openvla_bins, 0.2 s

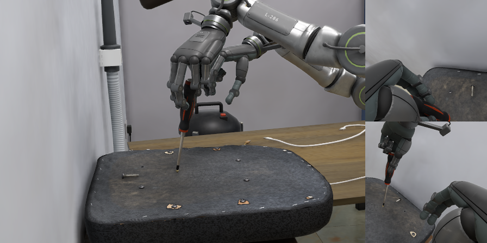R 97 -72 1563, -29 95 -15, -80 -32 -51, 44, tips 18 24 148, 28 86 149, 8 86 149, -12 48 79, -26 47 71. L 9 -45 1320, -5 98 20, 57 -13 81, 18, tips 16 -37 148, 28 -71 148, 8 -76 149, -12 -51 67, -26 -50 60. Camera 672, -4 -97 -23

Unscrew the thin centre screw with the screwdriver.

128 128 128 128 128 128 99 128 128 128 128 128 128 128 128 128 128 128 128 128 128 128 129 127 131 127 107 123 7 128 128 128 128 128 128 128 128 128 128 128 128 128 128 128
